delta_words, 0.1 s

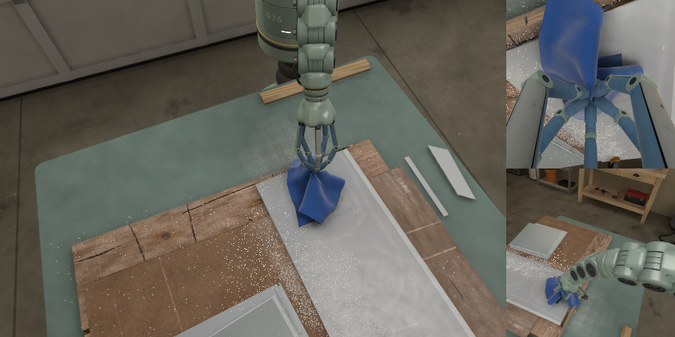R 101 891 561, 1 91 -42, 61 -34 -72, 7, tips 0 -10 191, 9 -3 190, 5 7 191, -7 9 192, -6 -2 191. Camera 1011, -6 84 53, 100 7 0

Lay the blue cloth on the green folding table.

R left 23 up 49 away 15 tipaway 1 cw 4 open 54t500536480i453515468m470459467r531457466l551516465
